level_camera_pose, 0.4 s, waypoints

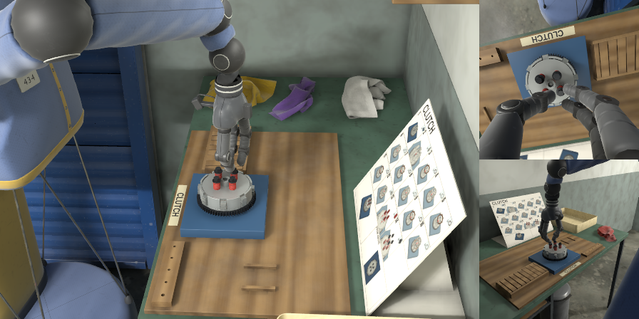R -41 864 1292, 1 100 0, 35 0 94, 11, tips 0 -18 176, 15 16 178, -15 16 178. Base. Camera 1805, -2 56 83, 100 3 0
R490716573501600500535500594011t500500500i500500500m500500500 B500500500

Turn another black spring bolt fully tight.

R491714573500600500457500590013t500499500i500501500m500501500
